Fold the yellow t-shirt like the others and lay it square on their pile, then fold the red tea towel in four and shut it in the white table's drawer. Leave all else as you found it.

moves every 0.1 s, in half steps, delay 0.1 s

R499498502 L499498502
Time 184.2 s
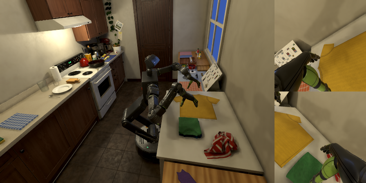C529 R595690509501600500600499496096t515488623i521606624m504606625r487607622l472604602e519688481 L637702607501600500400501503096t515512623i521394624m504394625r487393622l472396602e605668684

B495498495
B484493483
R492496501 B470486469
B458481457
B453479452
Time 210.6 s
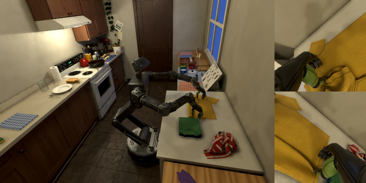C529 R622736535487599503596514477036t515521624i521572625m504573625r488573622l472575609e540684494 L658736604489599502404489524036t515479624i521427625m504428625r487427622l472425609e587686666

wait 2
R503496500498500496500e502494501 L507498498498500496500
R508494499498500490500 L514498496498500493500
R510494498496500489500 L517498496498500493500
R508498497498500490500 L517496496498498493500
R511496496498500490500 L517496496498500493500
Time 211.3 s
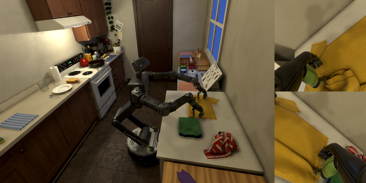C529 R624735535493600501597507477036t515521624i521572625m504573625r488573622l472575609e540683494 L661736603493600501403493524036t515479624i521427625m504428625r487427622l472425609e587686664

R511496496498500493500 L517496496500500494500
R510498498498500496500 L517496496500500494500
R510498498498500496500 L520496496
R510496498498500496500 L518496497498500496500
R510496498498500496500 L517496496498500496500
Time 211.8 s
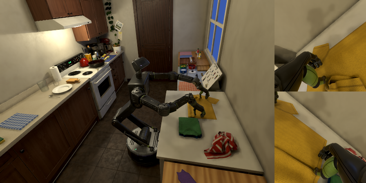C529 R628735534498600500597502477036t515521624i521572625m504573625r488573622l472575609e540684494 L667735602497600501403497524036t515479624i521427625m504428625r487427622l472425609e588686660

R508496499 L515496497
R508496499500500497500 L514496496500500497500
R510492498 L511490496
R510488498 L510486498
R510478498 L508480499
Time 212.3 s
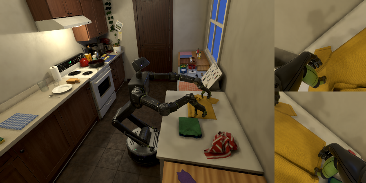C529 R631734533500600499597500477036t515521624i521572625m504573625r488573622l472575609e541684495 L672734601500600500403500524036t515479624i521427625m504428625r487427622l472425609e588686655

R510472498 L507474498
R510468498 L506468500
R508468499 L503468500
R504478501 L500478500
hold
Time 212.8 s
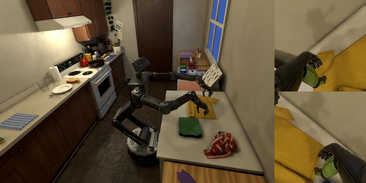C529 R634727532500600499597500477036t515521624i521572625m504573625r488573622l472575609e543681497 L674728600500600500403500524036t515479624i521427625m504428625r487427622l472425609e588682652

R498498499
hold
L492498503i500499500r500502500l500502500
L468498507t500495499i500501500m500501500e501494543
L440500512t500496500i500504500m500504500r500504500l500504500e499496575
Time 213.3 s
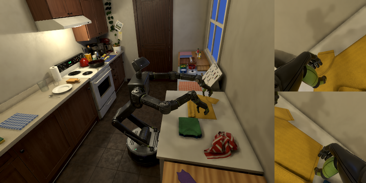C529 R634727532500600499597500477036t515521624i521572625m504573625r488573622l472575609e543681497 L673727600500600500403500524037t515479624i521427625m504428625r487428622l472426609e588682652

R497496503e503494503 L427500514e495504577
L427502514t500498500i500504500m500504500r500504500l500504500
L434504512t500501500i500499500m499500500
L443508509t501492499i500503500m500502500r500504500l500503500
L455508506t500497500i500504500m500503500
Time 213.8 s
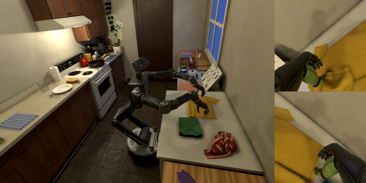C529 R634727532500600499597500477036t515521624i521572625m504573625r488573622l472575609e543680497 L655728603500600500403500524029t515475624i521431625m504432625r488433622l472431609e587682671

L464508506i500504500
L472510505t500498500i500501500m500501500
L480514504t501487497i500506499m500503499
L485518503t499500500i501500500m500501500
L486520504t500494498i500504499m500503499r500505500l500506500
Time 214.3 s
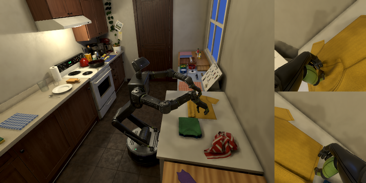C529 R634727532500600499597500477036t515521624i521572625m504573625r488573622l472575609e543680497 L647732604500600500403500524014t516465623i521437625m504436625r488435622l472432609e585684677

L489524504t499507502i500498501m500499501r500499500l500501500
L493526502t500507502i500496501m500496501r500496500l501497500e499506502
L497516500m500496501
L503502500t500506501i500496500m500496500r500496500l500496500
L504500498t500506500i500495500m500495500r500496500l500496500
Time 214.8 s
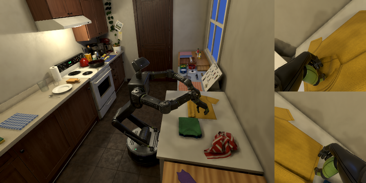C529 R634727532500600499597500477036t515521624i521572625m504573625r488573622l472575609e543680497 L646738605500600500403500524023t515472625i521434625m504434625r487433621l473431609e585686679

L504500498m500496500r500498500l500498500
L504500498t500508499i500492500m500492500r500495500l500495500
L504500498t500507500r500497500l500497500
L504500498t500510500i500490500m500491500r500494500l500495500
L506500500t500509500i500490500m500491500r500495500l500495500
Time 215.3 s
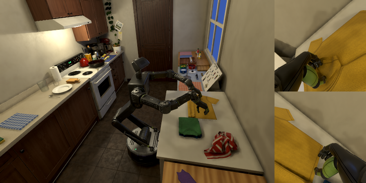C529 R634727532500600499597500477036t515521624i521572625m504573625r488573622l472575609e543680497 L648738604500600500403500524037t515480624i521427625m504427625r487428621l472426609e585686677

Lt500510500i500490500m500491501r500495500l500495500
L503500500t500510500i500490500m500491501r500495500l500495500
L504500498t500509500i499492500m500492501r500496500l500496500
L506500500t500509500i499492500m500490500r500494500l500494500
L506500500r500496500
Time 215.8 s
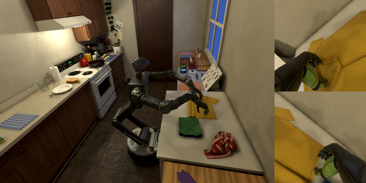C529 R634727532500600499597500477036t515521624i521572625m504573625r488573622l472575609e543680497 L649738604500600500403500524059t515490624i521415625m504417625r487420621l472418609e585687676

L504500498t501509500i500494500m500491500r500495500l501498500
L503500500t501507499l500498500
L503500500t501508499i501495499m500493500r500495500l500495499
L504500498i501498500
L504498498t500504500i501497500m500494500r500501500l500499500
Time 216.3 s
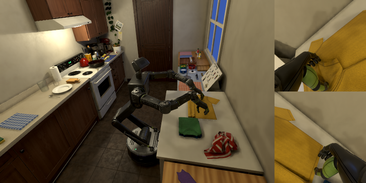C529 R634727532500600499597500477036t515521624i521572625m504573625r488573622l472575609e543680497 L651738603500600500403500524075t516498624i521407625m504408625r487413622l472411609e585687675

L504498498t500500501i500500501m500499500r500501500
L504496498t500497501i500502501m500503501r500496500l500497499
L503488500t500494501i500504501m500502501r500499500l500499500
L502476501t500489500i500506500m500502500
L503468500t500485500i500508500m500503500l500502501
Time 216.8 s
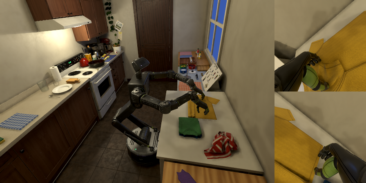C529 R634727532500600499597500477036t515521624i521572625m504573625r488573622l472575609e543680497 L652737603500600500403500524073t515497624i521409626m504407626r487411622l472409608e586686674

L506468500t500502500i500499500m500502500r500497500l500498499
L510468498
L513468498
L508478497
hold
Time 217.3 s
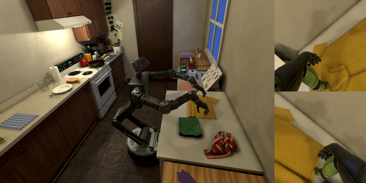C529 R634727532500600499597500477036t515521624i521572625m504573625r488573622l472575609e543680497 L655729602500600500403500524072t515496625i521409626m504409625r487409622l473410609e586683672

Lt500501500
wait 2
B505501500
B516504499
B528507499
B538509499
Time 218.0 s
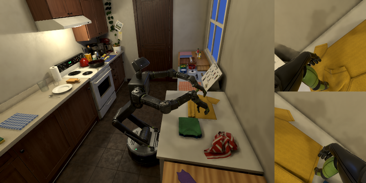C529 R636726532501600499597499477036t515521624i521572625m504573625r488573622l472575609e546680497 L657727602500600500403500524073t515497625i521409626m504409625r487409622l473410609e590683671

B545510499
B547511498
B544510498
B537509499
B526506499
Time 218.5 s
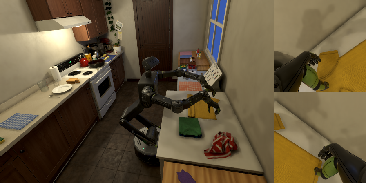C529 R661728531500600499597500476036t515521624i521572625m504573625r488573622l472575609e569680496 L682729601499600500403499525073t515497625i521409626m504409625r487409622l473410609e614683670

B513503499
hold
hold
hold
L503502500
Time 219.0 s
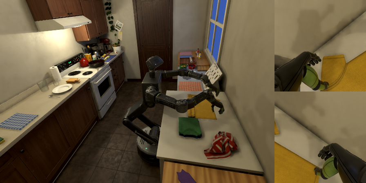C529 R667727531501600499597499476036t515521624i521572625m504573625r488573622l472575609e576680496 L688728601500600500403500525073t515497625i521409626m504409625r487409622l473410609e621682671

hold
hold
hold
hold
hold
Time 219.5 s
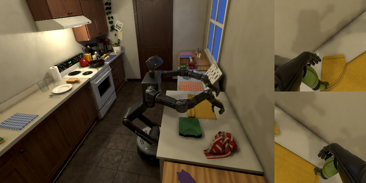C529 R668727531500600499597500476036t515521624i521572625m504573625r488573622l472575609e576680496 L689729601500600500403500525073t515497625i521409626m504409625r487409622l473410609e621683670

R497498500m500499500 L500498500i500499500m500501500r500501500l500499500
R493502496 L508502491t500498500r500503500
R487508491 L516504482t500489500i500504500m500503500r500504500l500501500
R483510489 L518506479t500496500i500503500m500505500r500504500l500503500
R484508491t500501500m500501500 L517506480t500496500i500508500m500505500r500505500l500505500
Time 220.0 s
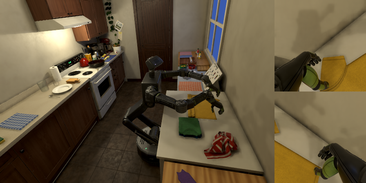C529 R666728530500600499597500476036t515521624i521572625m504572625r488573622l472575609e575681495 L691729599500600500403500525070t515494625i521409626m504410625r487411622l473410609e622683667

R484508491m500500501 L514508483500498500500t500499500i500503500m500505500r500505500
R485510493m500501500r500499500l500499500 L513508485t500497500i500508500m500505500r500505500l499505500
R487510494t501505499i500498500m500499500 L513508488t500497500i500503500m500505500r500504500
R490510497t500501500i500501500 L510508488500500497500t500497500i500503500m500505500r500505500l500505500
R491510498i500499500 L508508491t500496500i500505500m500505500r500504500
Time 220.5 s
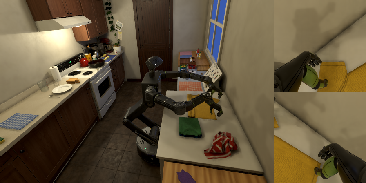C529 R663731527500600499597500476035t515522624i521572625m504573625r488572622l472574609e572682492 L696732594499600500403499524055t515489625i521418626m504418625r487418622l472418609e622684659

R493508496t500499500i500501500 L506508492m500505500r500505500l500505500
R494508498t500499500i500499500m500499500 L507508495500498500500t500496500i500505500m500505500r500504500
R494510500 L503510497t500496500i500506500m500505500r500505500l500504500
R494512500 L502510501t500496500r500503500
R496512502 L500512503t500495500i500505500m500504500r500503500l500503500
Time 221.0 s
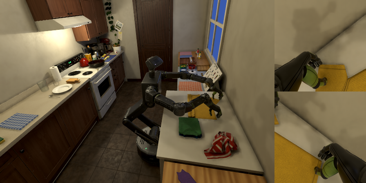C529 R661735526500600500597500476033t515523624i521571625m504571625r488572622l472574609e570684491 L698735592500600500403500523044t515484625i521424626m504425626r487425622l472424609e622686655

R496512502 L499512502t500495500r500502500
R499510502 L497510500t500495499i500504499
R499508502 L497508500t500498500i500500499
R499506502 L499506502
R499504502 L499506502i500498500
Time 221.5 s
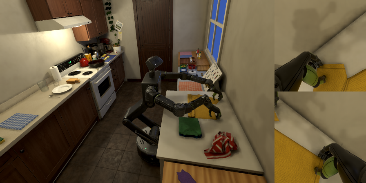C529 R661738526500600500597500476033t515523624i521571625m504571625r488572622l472574609e570686491 L698738592500600500403500523032t515477624i521431625m504429625r487428622l472426609e622687654

R499502502 Lm500499500
Li500498501
hold
L497506503i500497501
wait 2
R496502502 Li500496501
R493504502 L497504503
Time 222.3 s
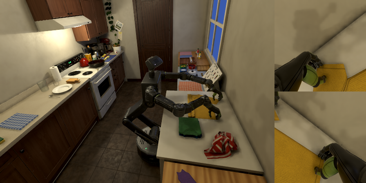C529 R661739526500600500597500476033t515523624i521571625m504571625r488572622l472574609e570686491 L698738592501600500403501523033t515478625i521431625m504429625r487428622l472426609e622688654

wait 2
Rt500498501 Lt499500499
Li501496500
Rr500496500l501496500 Lt500498499i500499500r500505500l500505500
R496504502t500504499i500498500m500499500r500494500l501494500 L496504502t501494500i500503500m500501500r500506500l500506500
R493504502t501510498i500495500m500497500 L493504502t501489498i500506499m500503499
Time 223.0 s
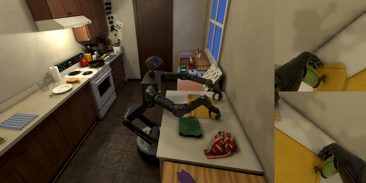C529 R660739527500600500597500476032t515524624i521571625m504571625r488570622l472572609e570686490 L698738592500600500403501523032t515477624i521429625m504429625r487431622l472429609e622688654

R492504503t501514497i500493499m500496499l500497500 L492504503t501486497i500508498m500504499r500503500
R492504503i500494498m500496499r500498500l500498500 L490504505t501489497i500507498r500502500l500502500
R492502503t500508498i500494499m500496500r500497500l500497500 L490502505m500503500r500502500
R490502502t500505499m500497500r500497500l500497500 L492500503t500497500i500503500r500502500l500502500
Rr500497500l500497500 L492500503t500498500m500502500r500502500l500502500
